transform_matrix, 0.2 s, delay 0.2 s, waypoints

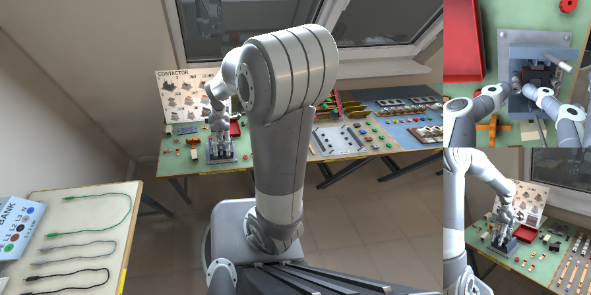R 489 133 83, -7 -1 -100, -100 -5 7, 15, tips 0 -20 175, 30 107 171, 0 18 178, -30 99 175. Base. Head -3 56. Camera 12 153 703, 56 -3 -83, -6 -100 0
matrix: 0.050 -0.997 -0.066 0.489 -0.999 -0.050 -0.014 0.133 0.011 0.067 -0.998 0.083; gripper: 0.015; thumb: 0.000 -0.020 0.175; index: 0.030 0.107 0.171; middle: 0.000 0.018 0.178; ring: -0.030 0.099 0.175
base: 0.000 0.000 0.000
head: -0.060 0.974

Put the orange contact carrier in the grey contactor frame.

matrix: 0.410 -0.910 -0.063 0.492 -0.912 -0.409 -0.036 0.145 0.007 0.073 -0.997 0.131; gripper: 0.024; thumb: 0.000 -0.025 0.175; index: 0.030 0.119 0.161; middle: 0.000 0.022 0.178; ring: -0.030 0.114 0.166
